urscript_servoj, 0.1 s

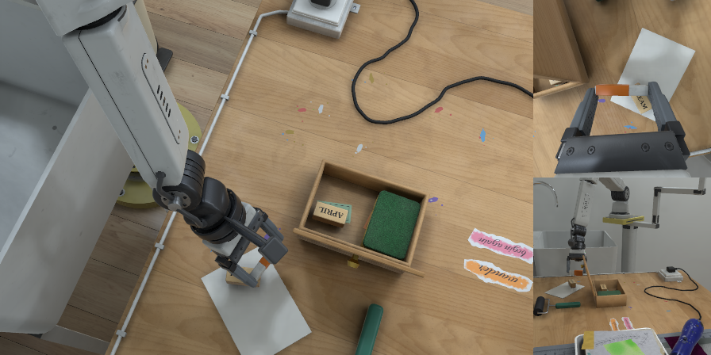R joints -7 58 101 -57 -18 -148, 627 112 839, 46 32 -83, 57 -82 0, 61. Camera 791 47 1600, -33 15 -93, 43 91 0
servoj([-0.1189, 1.0054, 1.7695, -0.9982, -0.3182, -2.5764])
rq_move(24)

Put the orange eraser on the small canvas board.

servoj([-0.0853, 1.1279, 1.5523, -1.2721, -0.2766, -2.2861])
rq_move(61)
